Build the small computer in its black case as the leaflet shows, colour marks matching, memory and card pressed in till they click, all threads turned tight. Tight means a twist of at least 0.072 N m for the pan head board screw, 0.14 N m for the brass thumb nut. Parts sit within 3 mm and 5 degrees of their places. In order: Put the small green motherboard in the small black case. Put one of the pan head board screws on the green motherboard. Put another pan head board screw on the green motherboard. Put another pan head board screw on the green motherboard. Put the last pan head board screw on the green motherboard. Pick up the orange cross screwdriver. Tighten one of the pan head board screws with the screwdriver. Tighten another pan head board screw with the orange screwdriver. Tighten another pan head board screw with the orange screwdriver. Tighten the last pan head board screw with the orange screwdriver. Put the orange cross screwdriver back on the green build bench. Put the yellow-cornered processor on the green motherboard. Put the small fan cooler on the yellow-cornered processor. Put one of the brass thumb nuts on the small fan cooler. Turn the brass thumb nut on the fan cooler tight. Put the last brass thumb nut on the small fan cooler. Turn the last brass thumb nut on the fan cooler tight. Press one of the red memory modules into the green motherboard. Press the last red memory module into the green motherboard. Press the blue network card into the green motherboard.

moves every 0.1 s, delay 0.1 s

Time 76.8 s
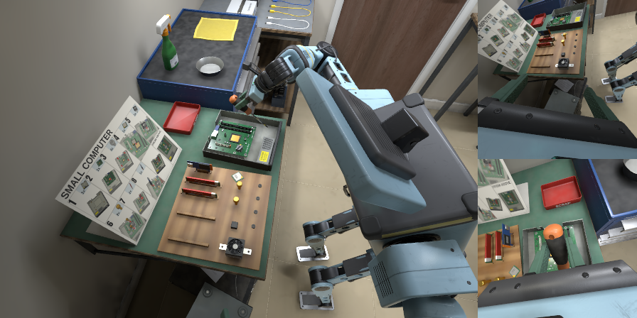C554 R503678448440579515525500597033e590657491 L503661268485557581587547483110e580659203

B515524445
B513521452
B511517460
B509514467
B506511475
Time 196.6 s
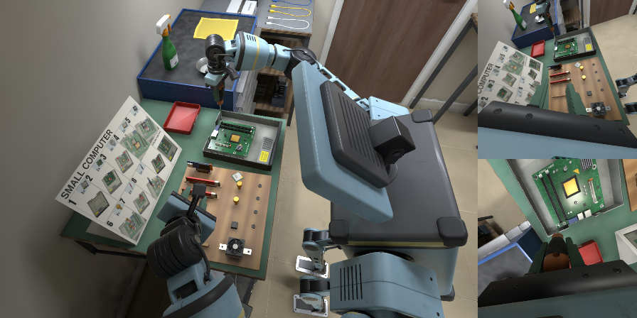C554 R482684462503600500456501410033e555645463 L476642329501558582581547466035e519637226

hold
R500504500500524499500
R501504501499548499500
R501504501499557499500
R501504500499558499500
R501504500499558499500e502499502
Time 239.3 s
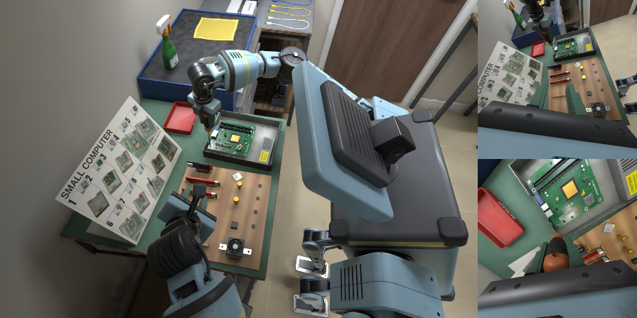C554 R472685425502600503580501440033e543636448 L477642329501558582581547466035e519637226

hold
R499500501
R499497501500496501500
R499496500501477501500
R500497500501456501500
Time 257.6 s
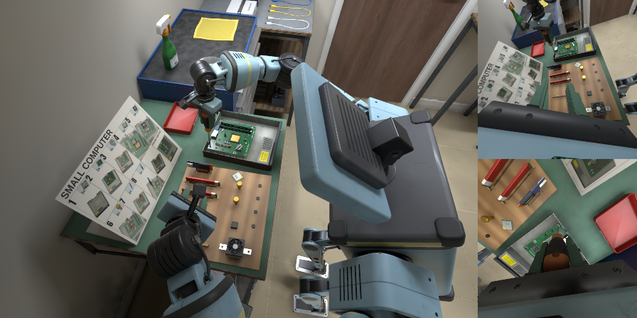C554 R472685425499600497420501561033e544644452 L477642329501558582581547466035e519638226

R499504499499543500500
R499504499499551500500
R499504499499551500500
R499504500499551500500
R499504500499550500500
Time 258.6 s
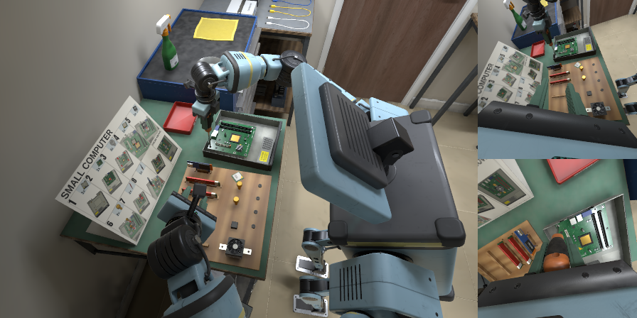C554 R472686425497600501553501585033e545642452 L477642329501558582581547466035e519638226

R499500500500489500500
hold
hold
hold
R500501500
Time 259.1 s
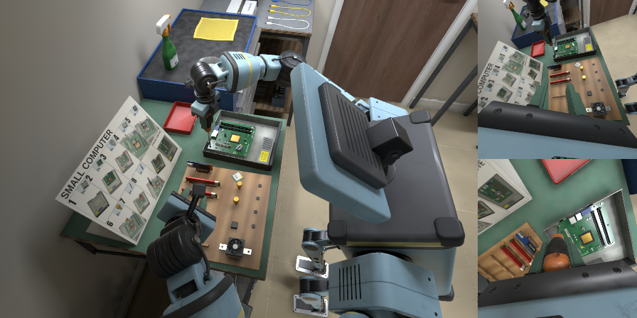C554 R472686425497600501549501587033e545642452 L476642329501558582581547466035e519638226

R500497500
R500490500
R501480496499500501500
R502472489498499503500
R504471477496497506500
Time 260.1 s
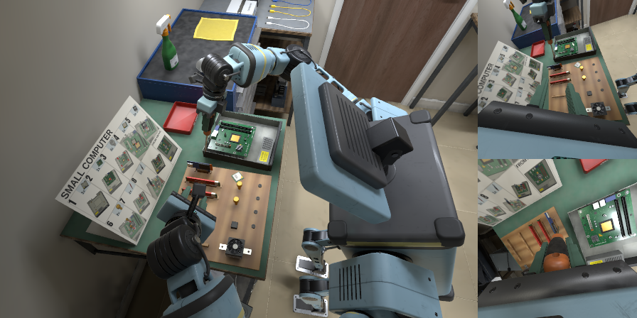C554 R476667402476596484538524589033e549636454 L476642329501558582581547466035e519638226

R508481451491494513500
R508480450491494514500
R508481451492495514500
R509480451492495514500
R509480452492495514500
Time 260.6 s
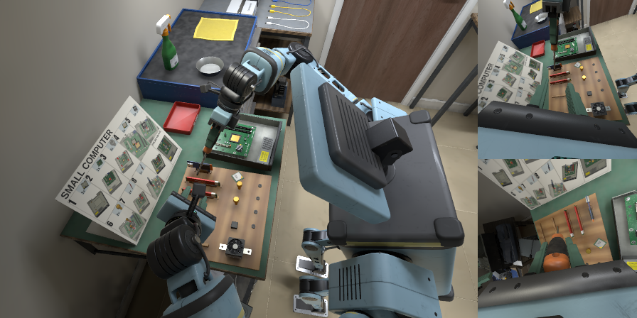C554 R480657375456583467520545587033e548634452 L476642329501558582581547466035e519638226

R508480454493495514500e495492491
R507483460494495513500e496491491
R506487470495497510500e496494492
R504493483497498505500
R501496494499499502500
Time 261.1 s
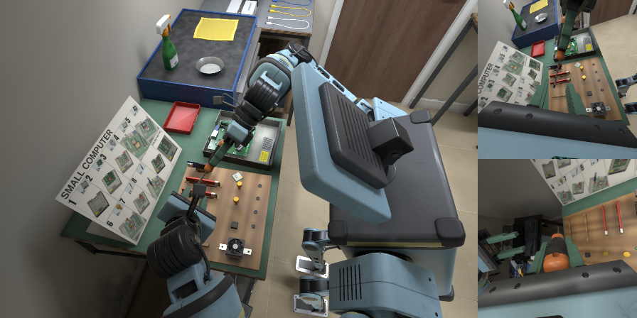C554 R484648354442567454502557582033e545631448 L476642329501558582581547466035e519638226

R500500499
hold
hold
hold
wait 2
L501507510
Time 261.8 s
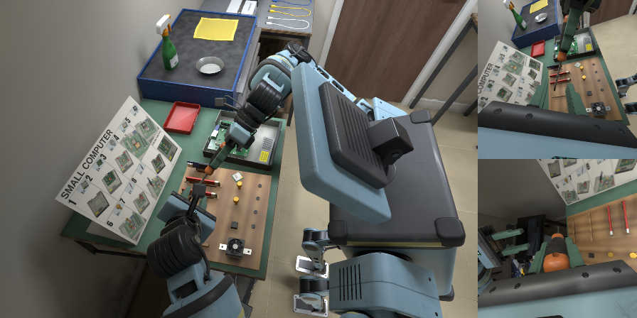C554 R485648353442567454501558582033e545631447 L476642329501558582581547466035e519638226

L502515521500500500495
L503522530500500499500
L503526534500500499492
L504527536
L503525533501499500500e487507519
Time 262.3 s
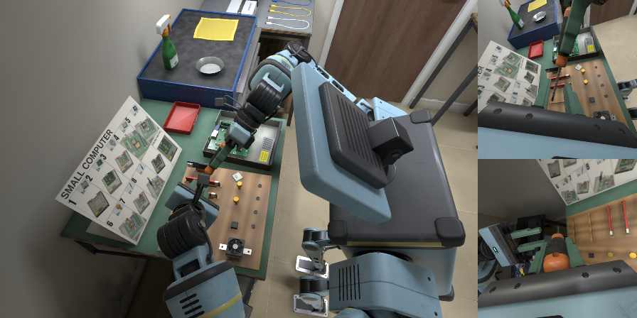C554 R485648354442567454501558582033e545631447 L477652343502558582582546466026e513638234

L503519526
L502513518
L501506509
L500502502500500500497
hold
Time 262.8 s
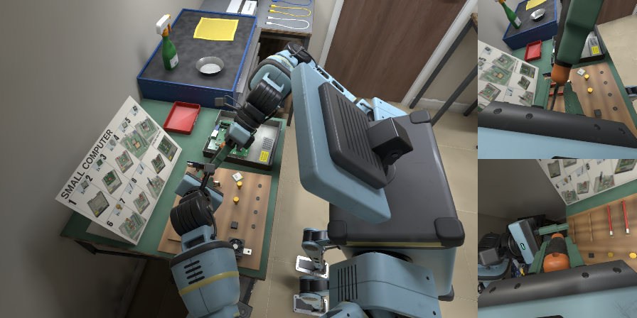C554 R485648354442567454501558582033e545631447 L478660353501557582583546467026e510640239

L500500499500500500477
hold
hold
hold
L501500500500501500500
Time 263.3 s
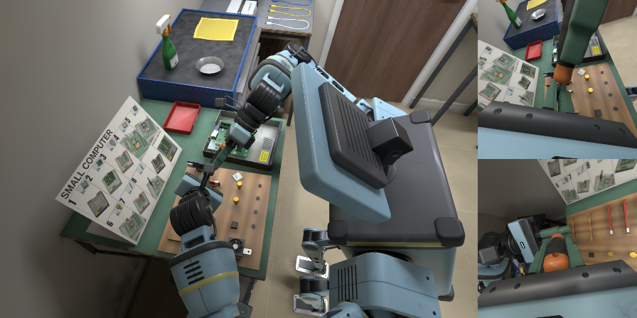C554 R485648353442567454501558582033e545631447 L478660353501557582583545467005e510640239

hold
hold
hold
R499499501500500501513
hold
hold
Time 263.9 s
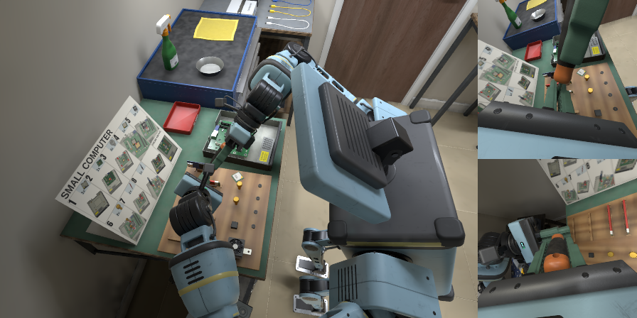C554 R485647353442567454501558582046e545631448 L478660353502557582583545467005e510640239

hold
L502500499500499498500
L504502498500496495500
L508505497500492489500
L513507495500488483500
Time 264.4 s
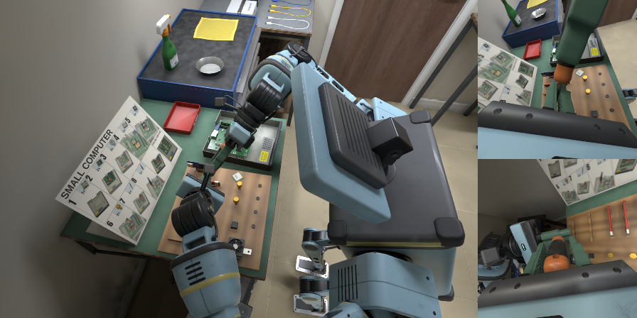C554 R484648354441567454501558582046e545631448 L480661353502557582588538472005e511640237

L519508493500484477500
L524508493500481471500
L528505495501479467500
L530502498501477465500e512485490
L529498500500476465500e512481494
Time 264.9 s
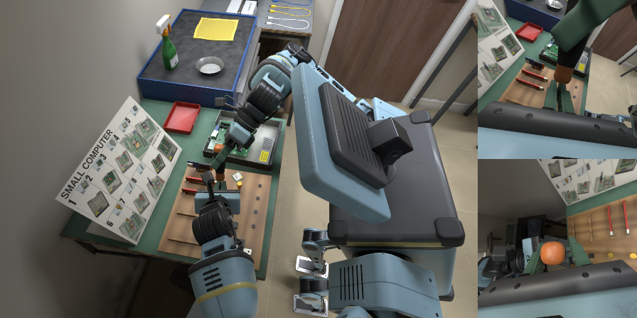C554 R485648353442567454501558582046e545631448 L493664350502555583599485507005e517633231

L527494503500477465500
L522492504500479469500
L518492505500482473500
L513492505500487480500
L507494504500491487500
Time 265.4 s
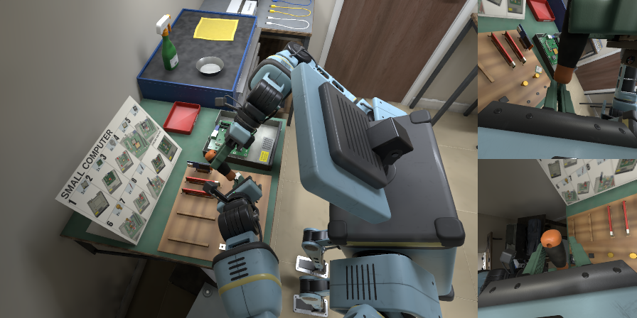C554 R485648354441567454501558582046e545631448 L504661352502555584569438539005e523621232

L504496502500495492500
hold
R500500499500500500460
R500500500500500500460
R500500500500500500460
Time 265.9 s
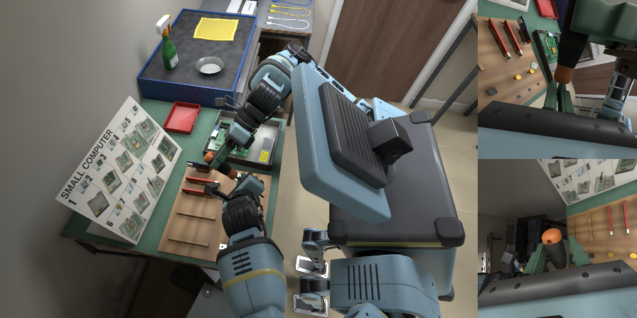C554 R485647353441566454501558582034e545631448 L505660353502555584562434542005e523619232

R500500500500500500466
R500500500
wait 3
L499500500500499500519
hold
hold
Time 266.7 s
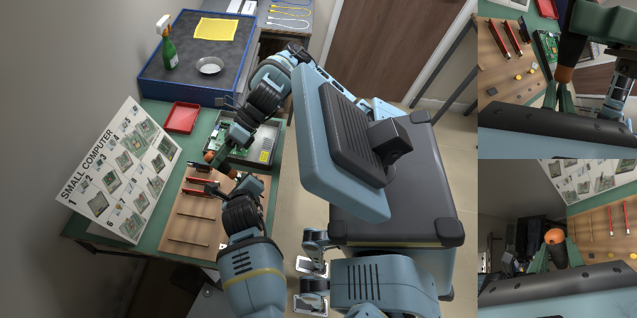C554 R484648353442567454501558582033e545631447 L505660353502555584562434542022e524619232

hold
L500496493500500500504
L500488482
L499480470500500500505
L499475460500501501500
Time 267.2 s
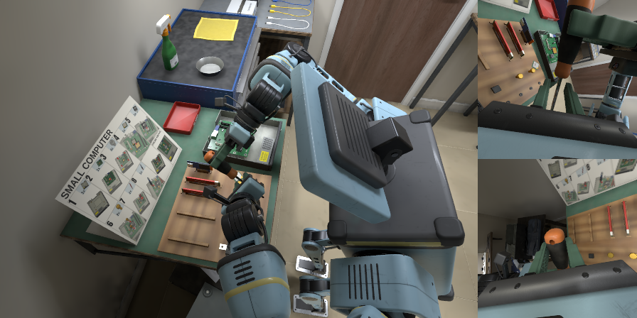C554 R484648354441566454501558582033e545631448 L505655346501555584562434542033e528621226

R503502507501501499500 L496477454500503505503
R507507522504503499500 L491484452499507511500e519527467
R510511536506505499500 L486493452499513518500
R513514547508506499500 L480504452499518526500
R516515551509506498500e528504528 L477512453499521531500
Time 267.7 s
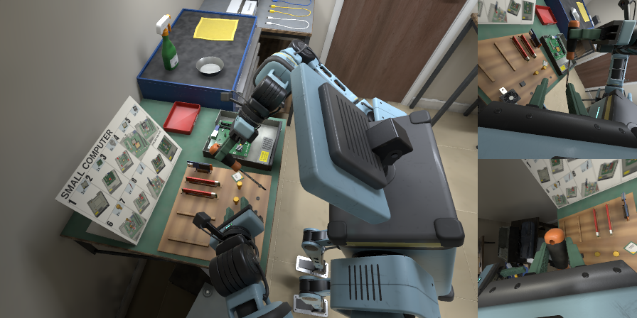C554 R488652368439570463507551586033e552633456 L499648319502555583584454529036e538635209

R516516552509507498500e531503527 L476516454499522533500
R516516552509507498500 L476517455499523534500
R516516552509507498500 L476516455499524534500
R516516553509507498500 L476516455499524533500
R516516552509506498500 L477516456499523532500
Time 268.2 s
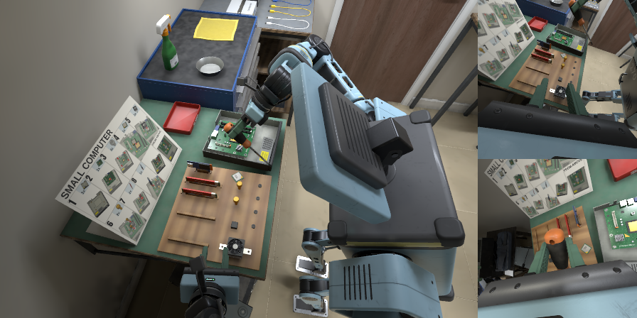C554 R497661396438577483519535592033e569638470 L486657294502556583598515488036e544647202

R516516551509506498500e535511519 L480513462499520528500
R517515552509507498500e535511516 L485510472499515522500
R517515552509507498500e536515516 L491506483500509513500
R517516552509507498500e535514512 L497503493500504506500
R516515553509507499500
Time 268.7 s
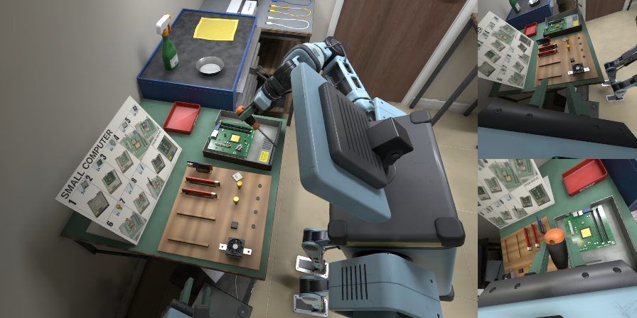C554 R506669425440580504531519593033e588645479 L480661281501557582582547466036e545650201

R517514552509507499500
R517515552509507498500
R516515551508506498500
R514512544507505498500
R511509533506504499500
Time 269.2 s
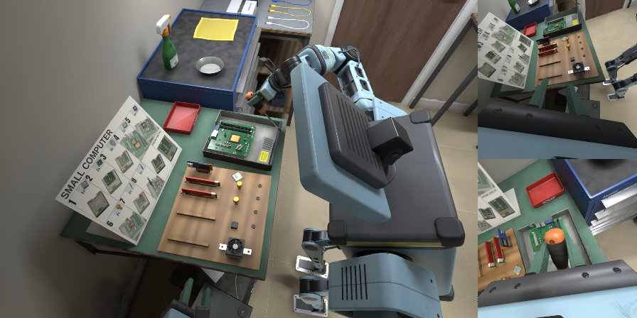C554 R515677452443579522541504591033e607654482 L480661281501557582582547466036e545650201

R507505520504503499500
R503502508
hold
hold
hold
hold
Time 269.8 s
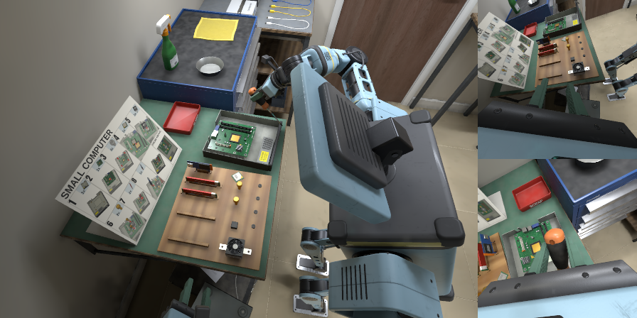C554 R516678457444579527544500590033e610656482 L480661281501557582582547466036e545650201

B499498504
B497494512
B494490522
B492486530
L501499501 B490482538
B488479546
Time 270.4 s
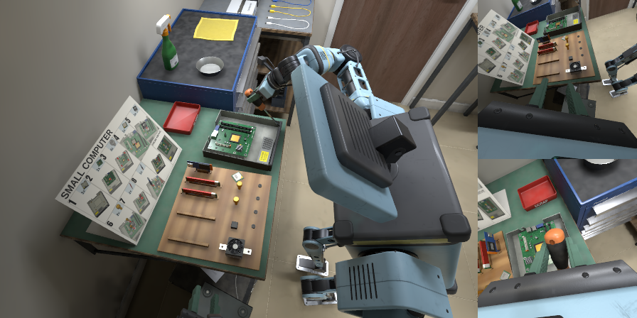C554 R511678454443579523537500593033e601656487 L488661276495557582584547472036e562650201

B487475553
B486472559
B484469565
B483467570
B482465574
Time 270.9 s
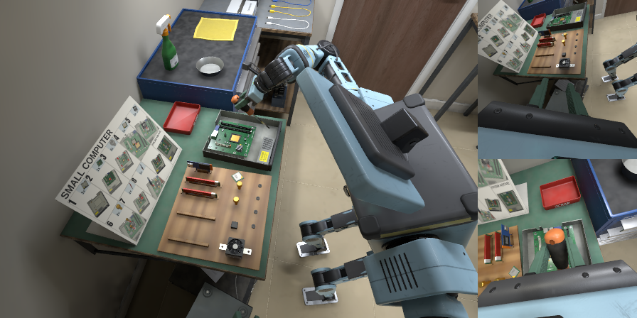C554 R497678443439579509516500599033e576656495 L513661264477557579588547492036e604650207

B482463578
B481461580
B481461582
B481461582
B481462581
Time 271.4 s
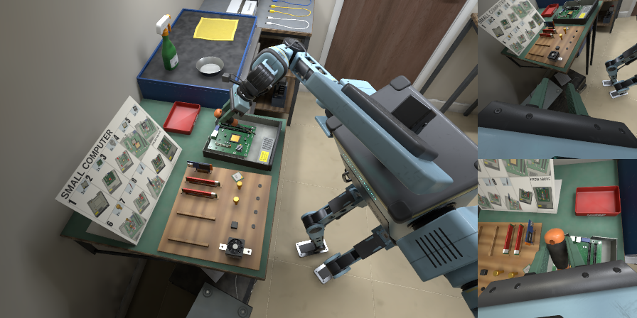C554 R482678423439579491486500599033e542656496 L551661257455557568586547518036e655650231

B481462579
B482463577
B483465573
B484467569
B485470563
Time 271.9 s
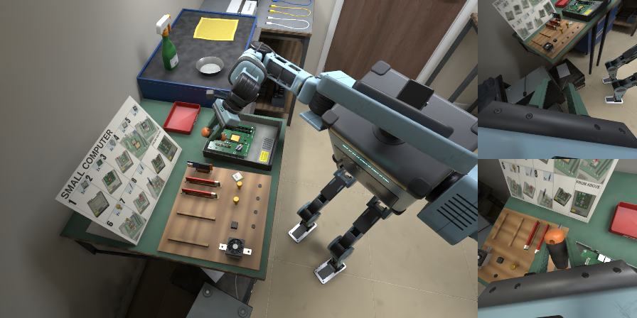C554 R474678401444579474457500591033e510656488 L588661262437557552577547542036e694650266

B486473558
B487477551
B489480544
B491483536
B493487528
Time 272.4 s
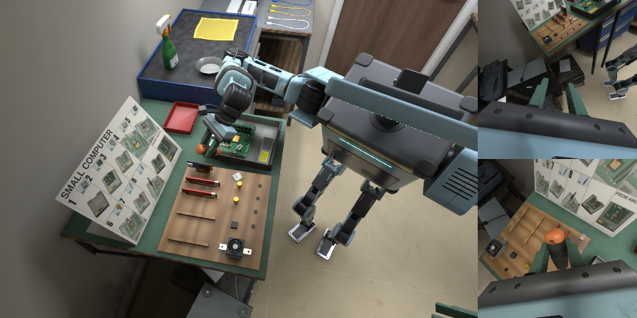C554 R472678384451579463440500580033e492656478 L611661271428557539568547557036e714650293

B495491519
B497495511
hold
hold
hold
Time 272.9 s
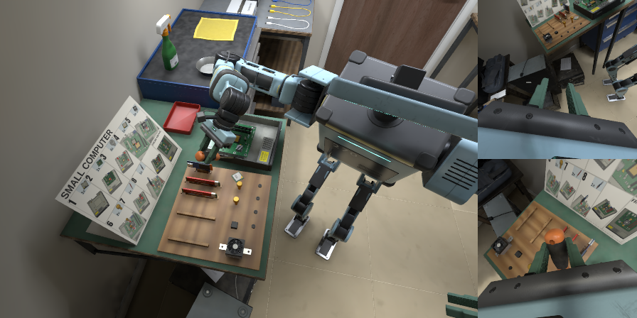C554 R472678380453579461436500577033e488656475 L617661274426557535565547560036e717650300

hold
hold
R493499511497508495500
R484499522494516491500
R477501530491520489500
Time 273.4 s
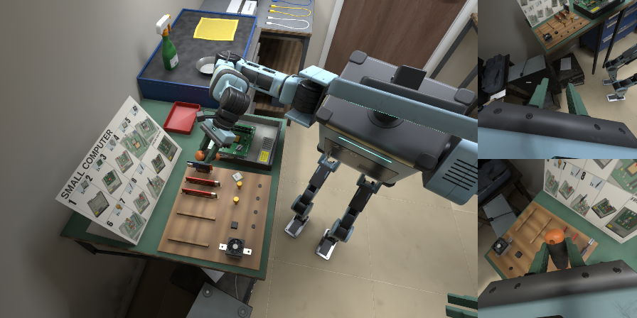C554 R470678383453580462443506582033e490657479 L617661273426557535565547560036e717650300

R473504534491521489500
R471506535491519489500
R471508534492517490500
R473511534493515490500
R476512534493512490500e516510517
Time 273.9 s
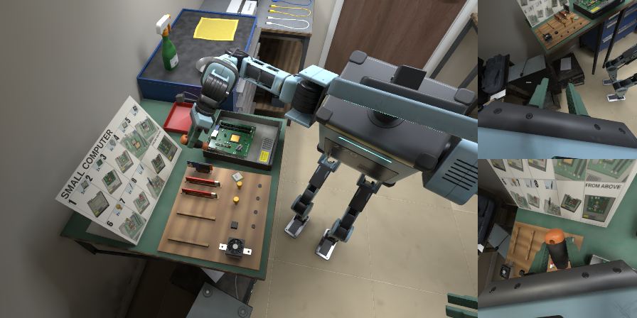C554 R455681401457583465478528594033e499662491 L617661273426557535565547560036e717650300

R479512535494511489500e515511514
R481512536495510488500
R484512538496510487500
R487514541498510486500
R488511543499511486500
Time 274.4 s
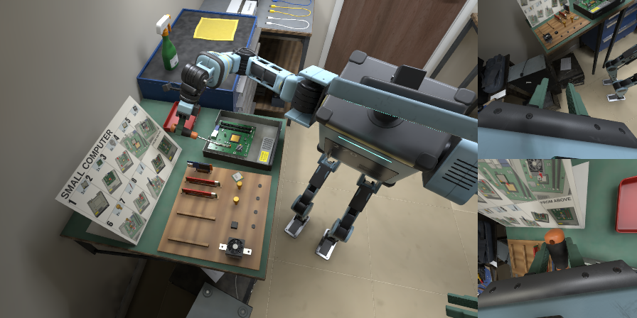C554 R444688421469588465505539592033e506666498 L617661273426557535565547560036e717650300

R489511543500513486500e506503505
R489511545501515487500e504504503
R487510548502518487500e502500502
R485510550503523487500e500499500
R482510550504527488500
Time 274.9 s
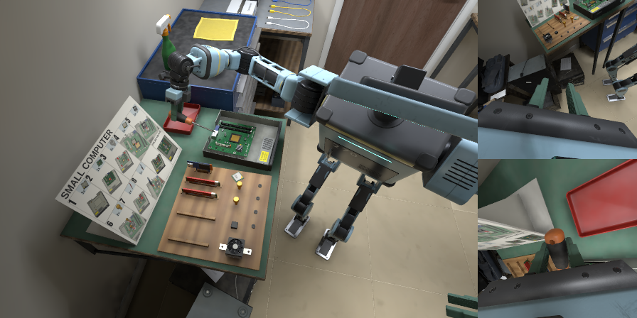C554 R437694446484595472541532586033e508666500 L617661273426557535565547560036e717650300

R478511550505531491500
R476511548506534494500
R475511543506536497500
R474511538506536499500
R473511533505536501500e489498490
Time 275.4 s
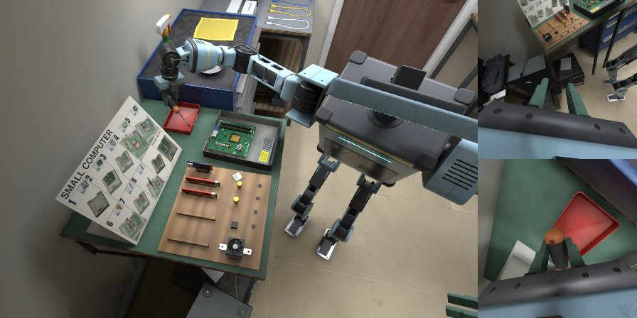C554 R425700471485598490587518547033e504663497 L617661273426557535565547560036e717650300

R474511529504535503500e489499490
R474512526504535506500e490498490
R474512523504536507500e489496489
R474513518503535509500e488497487
R474514513502533510500e488497486
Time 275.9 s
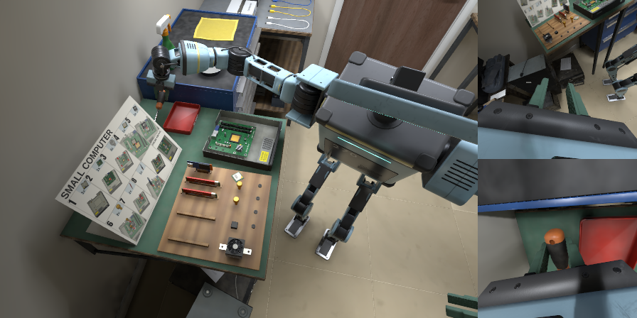C554 R411707486478597510596524484033e498662491 L617661274426557535565547560036e717650300

R476516502500527510500e488498485
R480517491499519509500e489499485
R487515482498507505500e493500490
R495512479498496501500e497500495
R499511486e499501498
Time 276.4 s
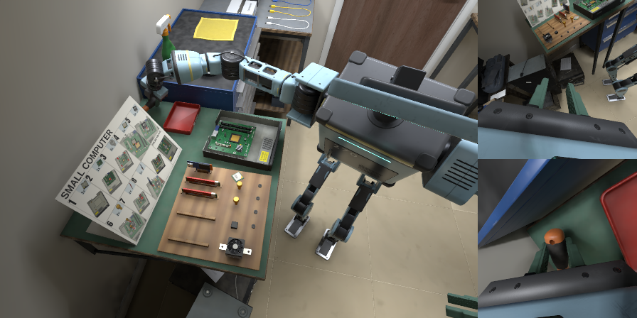C554 R401716484470594518581535453033e494661485 L617661273426557535565547560036e717650300

R500510495499498500500
R500509499
R500508500
R500506499
R500503499
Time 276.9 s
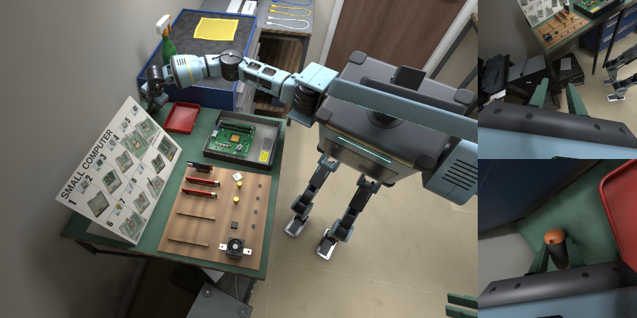C554 R401721482470594516583534455033e493662484 L617661273426557535565547560036e717650300

hold
R500501500
hold
hold
R500500500500500500510
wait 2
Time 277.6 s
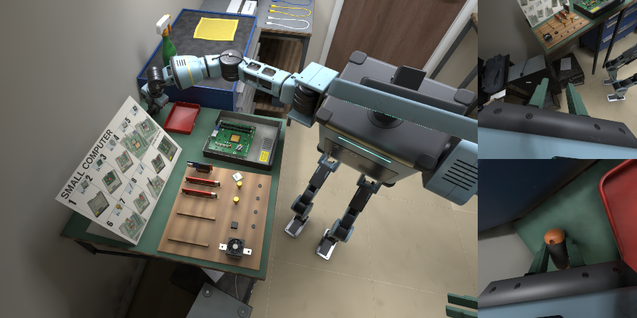C554 R401721482470594516583534455042e493662484 L617661273426557535565547560036e717650300

hold
hold
hold
R501486500
R503471498500498500492
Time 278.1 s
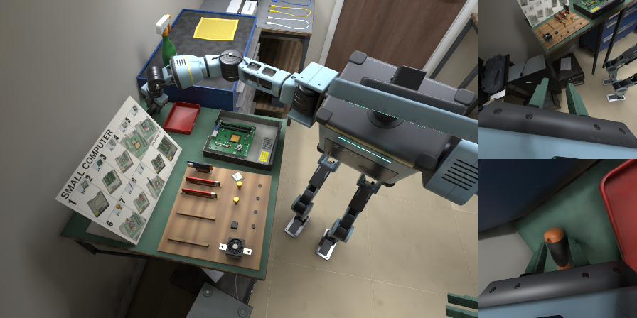C554 R401719482470594517583534456043e494662485 L617661273426557535565547560036e717650300

R510473491502490499500
R519484483505482498500
R523489477506477498500e515506518 Le500500499
R526490476506475497500
R527489473506474497500
